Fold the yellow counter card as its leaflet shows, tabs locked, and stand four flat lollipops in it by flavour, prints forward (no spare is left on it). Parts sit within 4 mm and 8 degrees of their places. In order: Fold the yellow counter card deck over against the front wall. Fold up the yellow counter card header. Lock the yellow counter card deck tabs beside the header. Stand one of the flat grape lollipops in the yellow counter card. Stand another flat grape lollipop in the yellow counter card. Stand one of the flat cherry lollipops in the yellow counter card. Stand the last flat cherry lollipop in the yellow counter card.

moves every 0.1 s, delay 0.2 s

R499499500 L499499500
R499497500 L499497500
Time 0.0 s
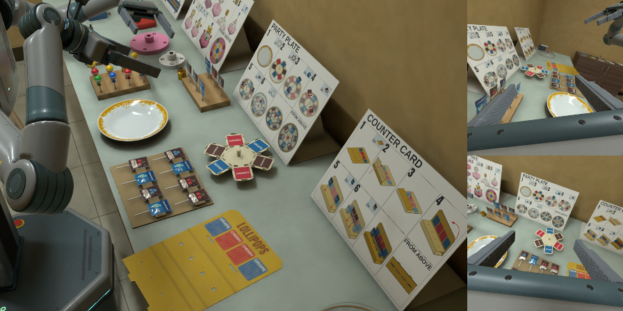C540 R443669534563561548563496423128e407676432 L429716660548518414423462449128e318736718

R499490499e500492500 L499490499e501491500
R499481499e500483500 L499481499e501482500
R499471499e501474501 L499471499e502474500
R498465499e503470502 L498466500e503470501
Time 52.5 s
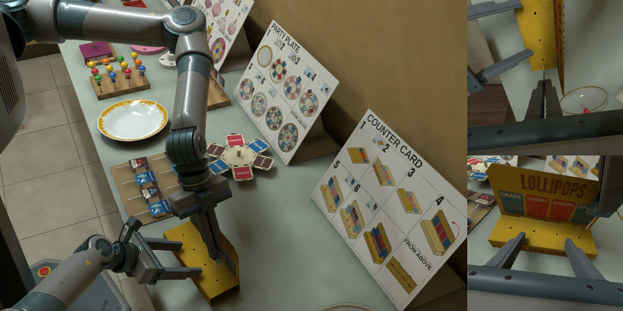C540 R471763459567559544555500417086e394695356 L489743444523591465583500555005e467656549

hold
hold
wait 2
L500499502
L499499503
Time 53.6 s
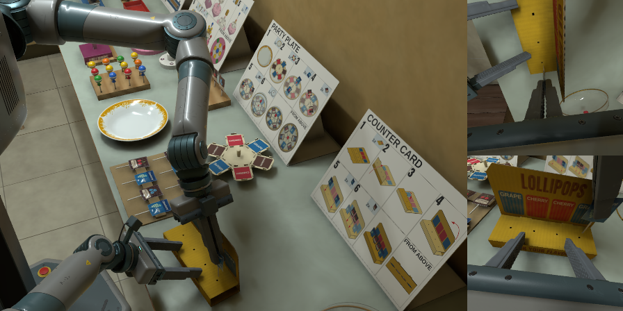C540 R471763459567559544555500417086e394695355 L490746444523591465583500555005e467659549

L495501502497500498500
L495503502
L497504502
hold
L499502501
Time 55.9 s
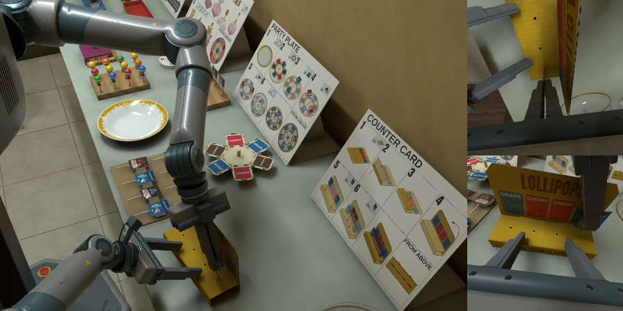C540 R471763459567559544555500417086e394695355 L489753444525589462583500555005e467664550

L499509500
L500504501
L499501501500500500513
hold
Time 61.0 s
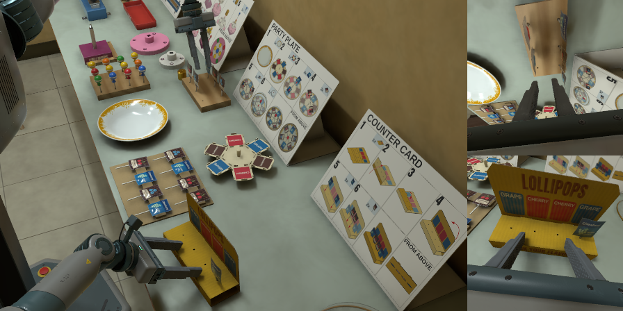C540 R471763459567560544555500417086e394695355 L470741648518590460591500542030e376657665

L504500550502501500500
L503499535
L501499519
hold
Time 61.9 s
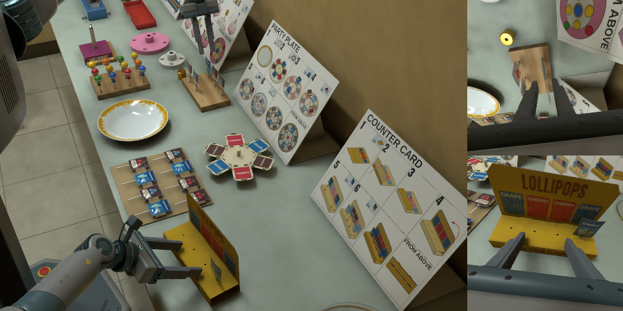C540 R471763459567560544555500417086e394695355 L472741671517591461591500541030e386655663

L499498498
L499498497
hold
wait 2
L499503499
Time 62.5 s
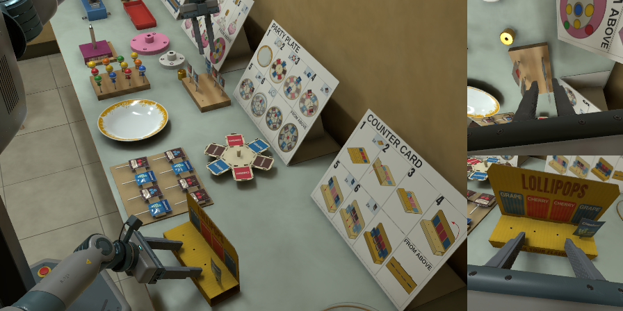C540 R471763459567560544555500417086e394695355 L472741671517591461591500541030e386655663

L499508499
L499518499
L500526499500499500500
L500530499
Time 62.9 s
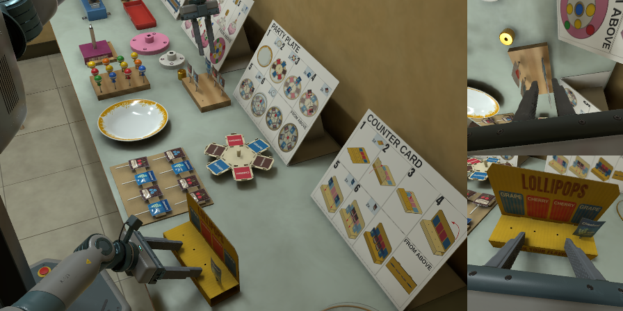C540 R471763459567560544555500417086e394695355 L472743671517591461591500541030e386655663

L500529499
L499524499
L499517499
L499510499
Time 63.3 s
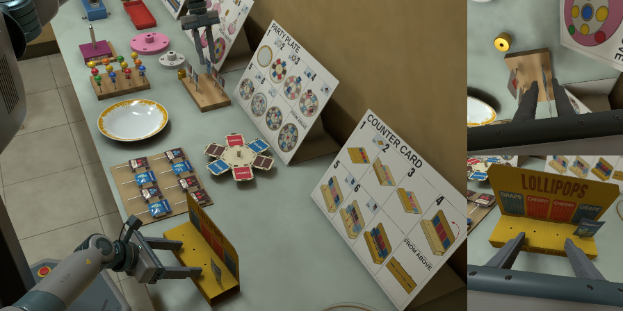C540 R471763459567560544555500417086e394695355 L472753670518590461591500541030e390656662

hold
hold
L499499499501500500470
hold
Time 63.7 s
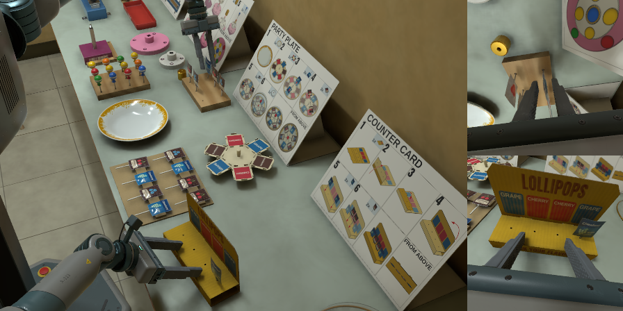C540 R471763459567560544555500417086e394695355 L472756670518590461591500541030e393657661

hold
hold
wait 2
L500492499
L500483499
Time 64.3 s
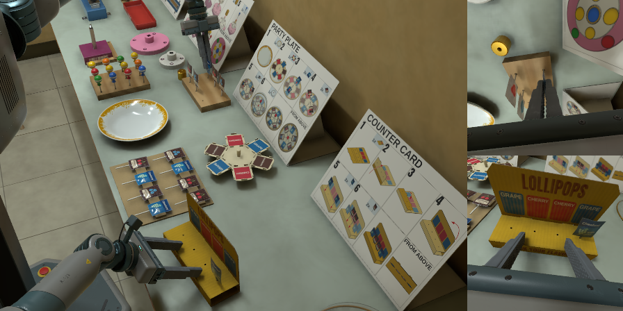C540 R471763459567560544555500417086e394695355 L472756670517591462591500541005e392657661

L500469499500499500500
L499456498
L497445491499499500500
L495441479499499500500
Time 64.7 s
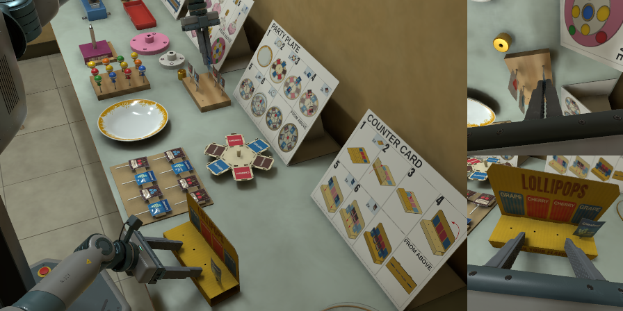C540 R471763459567560544555500417086e394695355 L472751670518591462591500542005e390656662

L491447462
L488457448500499500500
L487465438499499500500
L486469433499499500500
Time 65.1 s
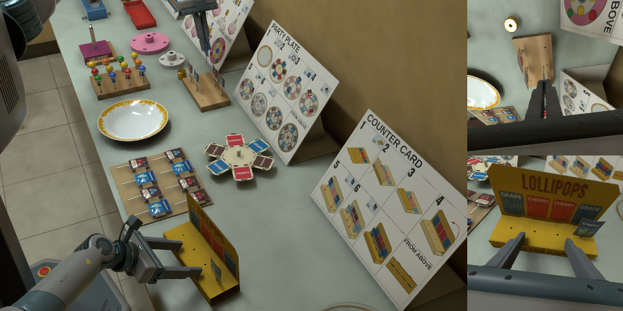C540 R471763459567560544555500417086e394695355 L471734663518591462590500543005e380655664

L486471431499499500500
L485472430499499500500
L485472430
L485472430498499500500
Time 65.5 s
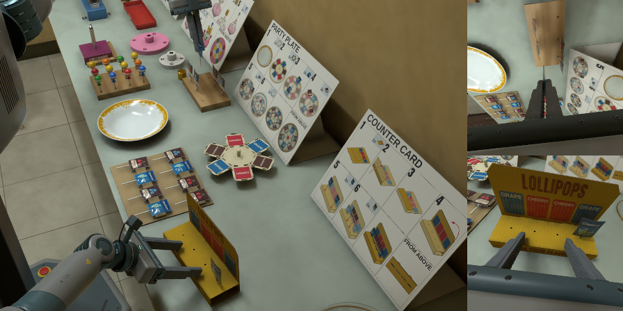C540 R471763459567560544555500417086e394695355 L467724642519591463590499545005e370656665

L485472430e501502499
L486472430
L486472430499499500500
L486472430
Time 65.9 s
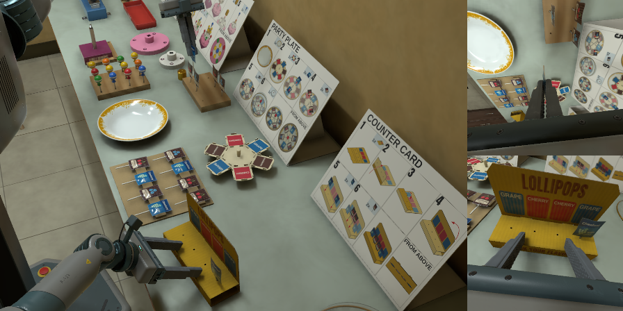C540 R471763459567560544555500417086e394695355 L463715620520591463589499546005e367656666

L485472430499499500500
L485472430
L485472430498499501500
L485472431
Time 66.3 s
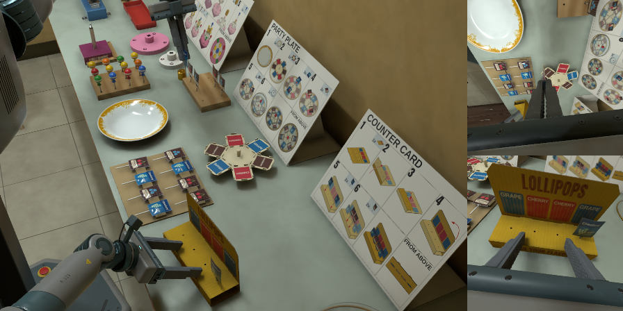C540 R471763459567560544555500417086e394695355 L460706598521590463588498547005e371655665

L485472431
L486473434499500500500
L490480452
L494489473499500500500
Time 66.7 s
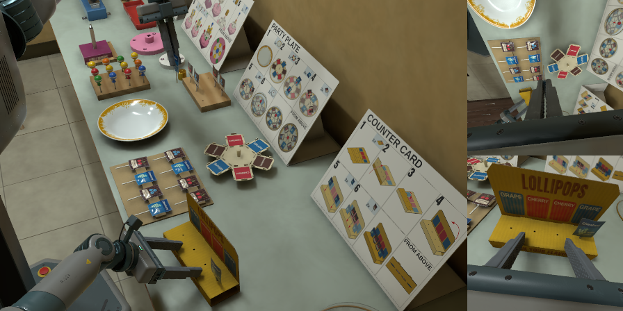C540 R471763459567560544555500417086e394695355 L456697576521590463588500548005e383651664

hold
hold
hold
L499499499
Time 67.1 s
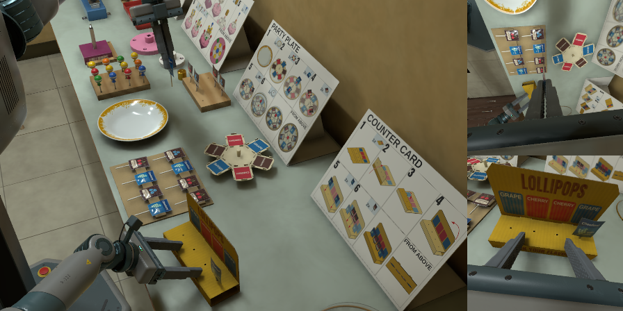C540 R471763459567560544555500417086e394695355 L454693567521590462588500548005e392648661

L497495487
L493486467500499500500e530484487
L489478448e548474478
L487474436e559466470
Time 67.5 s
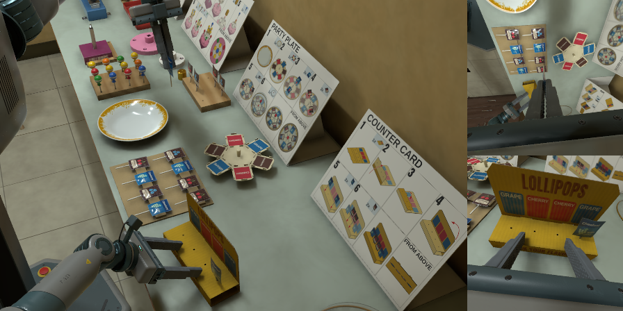C540 R471763459567560544555500417086e394695355 L454693565521590462587500548005e392648661

L486473432500499500500e563462463
L485472431e563459456
L485473431499499500500e562458449
L486476430499499500500e560457443
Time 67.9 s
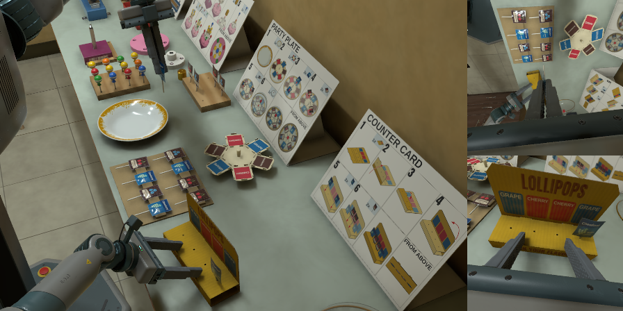C540 R471763459567560544555500417086e394695355 L450685546522590463587499550005e410638653

L490484429e558461436
L494496428499499500500e556468431
L500512432499499500500
L507528438499498499500
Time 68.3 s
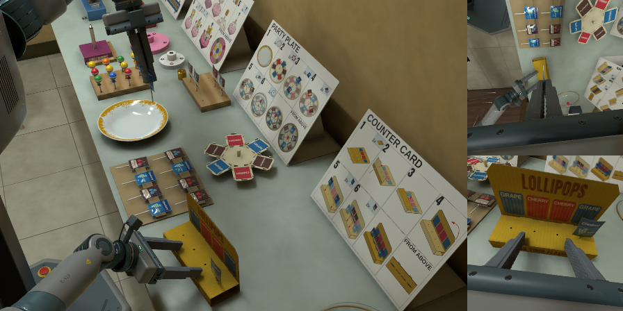C540 R471763459567560544555500417086e394695356 L447678523523590463586500551005e430624636

L513543446
L517552455
L520558461498499500500
L521560464e528540462
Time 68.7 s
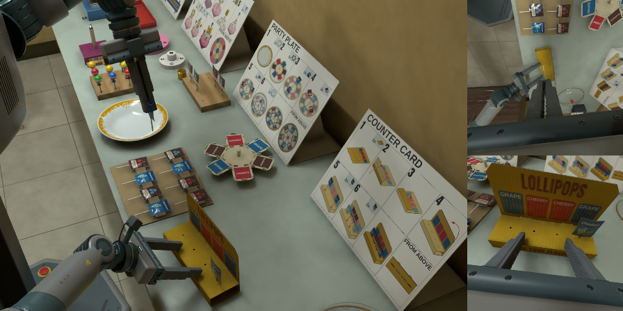C540 R471763459567560544555500417086e394695355 L450687503523590463585499552005e447620614

L522562466499498499500
L522562466
L522562467
L521562468499499499500
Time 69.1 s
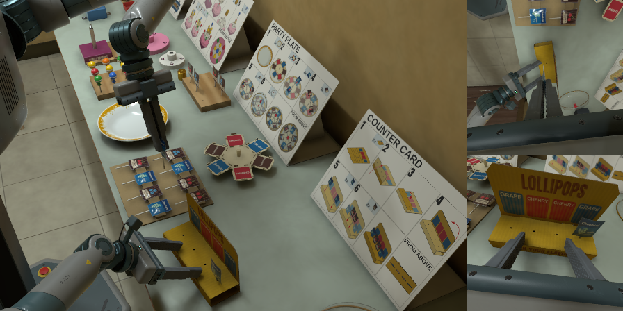C540 R471763459567560544555500417086e394695355 L457706491524590463584500554005e457632600

L518560473499499499500
Re502500501 L513556481e507543479
L508552490e504537487
L504550496
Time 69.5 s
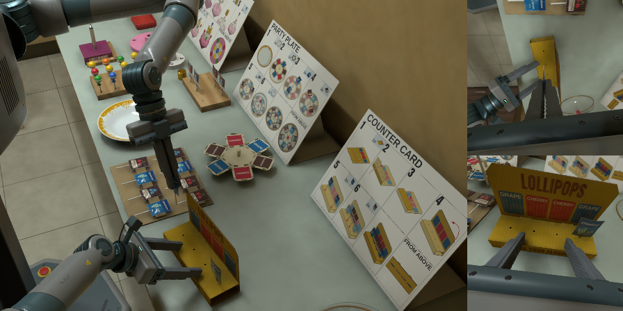C540 R471763459567559544555500417086e394695355 L464726481524589462584500554005e463647588

L502544500
L501535501
L500524502
hold
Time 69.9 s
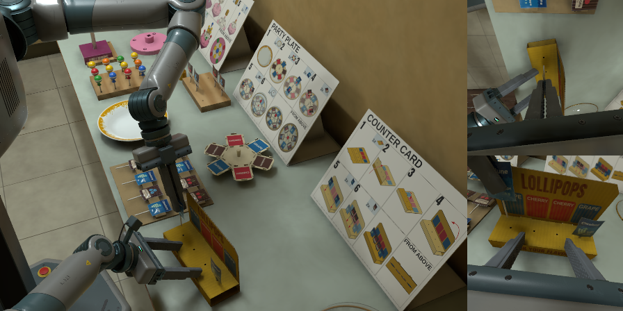C540 R471763459567559544555500417086e394696355 L465742479525589462584500555005e465659585

hold
hold
hold
hold
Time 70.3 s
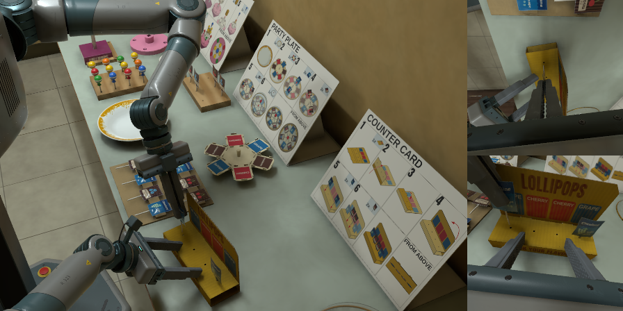C540 R471763459567559544555500417086e394696355 L465746479525589462584500555005e464664585

hold
L499500501
L499500502
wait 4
L501500500
